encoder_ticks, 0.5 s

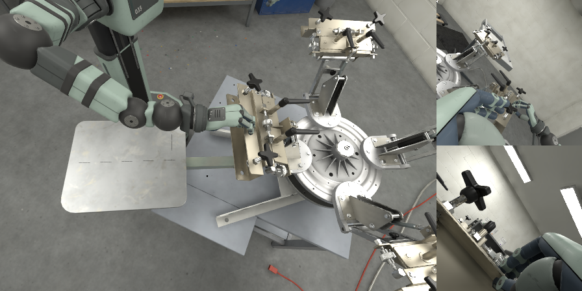R joints 133 49 21 92 -31 1 -65, 657 -241 249, 65 40 -64, 55 34 77, 0, tips 13 32 103, 18 43 105, 4 44 104, -12 44 104. L joints 143 50 42 107 -17 -24 44, 496 58 403, -25 -97 7, -92 26 29, 81, tips 13 10 103, 18 -89 104, 3 -89 105, -11 -90 102. Torso joints 782. Camera 686 -550 723, -12 41 -90, 85 51 12
3557,2607,2286,3095,1693,2065,1310,0,13,32,103,18,43,105,4,44,104,-12,44,104,3678,2621,2522,3262,1854,1776,2550,81,13,10,103,18,-89,104,3,-89,105,-11,-90,102,782

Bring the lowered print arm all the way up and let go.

3554,2602,2290,3088,1693,2066,1314,0,17,60,87,16,27,98,4,41,103,-10,38,101,3677,2621,2521,3259,1853,1774,2550,81,13,10,103,18,-89,104,3,-89,105,-11,-90,102,782
